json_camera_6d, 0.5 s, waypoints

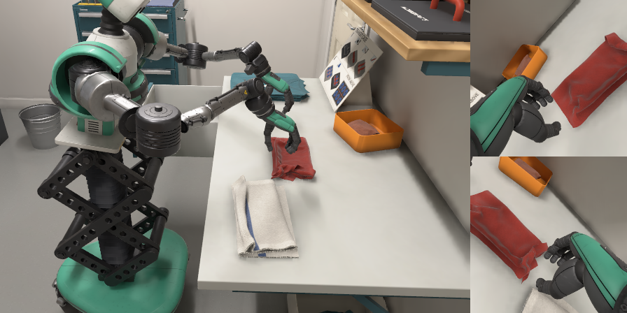R 133 -29 1237, -3 86 52, 98 -7 17, 38, tips 16 20 124, 21 73 126, 4 73 126, -12 74 122, -28 76 109. L 147 -164 1459, -1 86 52, -97 -13 19, 38, tips 15 -20 124, 21 -73 125, 4 -73 126, -12 -74 122, -27 -76 109. Base. Camera 1520, 2 -86 -51
{"right": {"position": [0.133, -0.029, 1.237], "rotation": [-0.178, -0.514, 0.840, 0.984, -0.068, 0.166], "gripper": 0.038, "thumb": [0.016, 0.020, 0.124], "index": [0.021, 0.073, 0.126], "middle": [0.004, 0.073, 0.126], "ring": [-0.012, 0.074, 0.122], "little": [-0.028, 0.076, 0.109]}, "left": {"position": [0.147, -0.164, 1.459], "rotation": [-0.233, 0.499, -0.835, -0.973, -0.130, 0.193], "gripper": 0.038, "thumb": [0.015, -0.020, 0.124], "index": [0.021, -0.073, 0.125], "middle": [0.004, -0.073, 0.126], "ring": [-0.012, -0.074, 0.122], "little": [-0.027, -0.076, 0.109]}, "base": [0.000, 0.000, 0.000]}

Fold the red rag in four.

{"right": {"position": [0.137, -0.019, 1.241], "rotation": [-0.115, -0.522, 0.845, 0.987, 0.035, 0.156], "gripper": 0.040, "thumb": [0.015, 0.019, 0.124], "index": [0.021, 0.074, 0.126], "middle": [0.004, 0.074, 0.125], "ring": [-0.012, 0.075, 0.122], "little": [-0.028, 0.076, 0.109]}, "left": {"position": [0.155, -0.139, 1.442], "rotation": [-0.494, 0.434, -0.753, -0.869, -0.260, 0.421], "gripper": 0.042, "thumb": [0.015, -0.018, 0.124], "index": [0.021, -0.075, 0.125], "middle": [0.004, -0.075, 0.126], "ring": [-0.012, -0.076, 0.122], "little": [-0.027, -0.078, 0.109]}, "base": [0.000, 0.000, 0.000]}
